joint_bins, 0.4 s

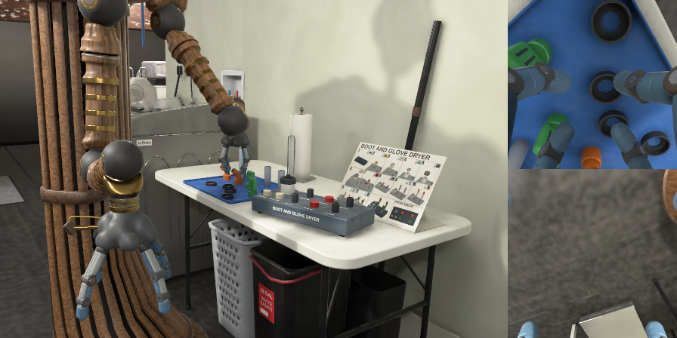R joints 5 -5 50 112 4 -109 -119, 301 -600 92, 0 0 -100, 42 91 0, 195, tips 0 -110 179, 109 0 179, 0 109 179, -109 0 179. L joints -26 42 117 122 -37 -98 -52, 273 555 123, 0 0 -100, -60 -80 1, 66, tips 0 42 179, 42 0 179, 0 -43 179, -43 0 178. Torso joints 494. Base. Camera 720 -1440 547, -17 96 -20, 98 18 2

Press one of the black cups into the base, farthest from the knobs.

128 128 128 128 128 128 128 255 128 128 128 128 128 128 128 128 128 128 128 128 141 118 134 105 139 144 135 86 128 128 128 128 128 128 128 128 128 128 128 128 128 128 128 128
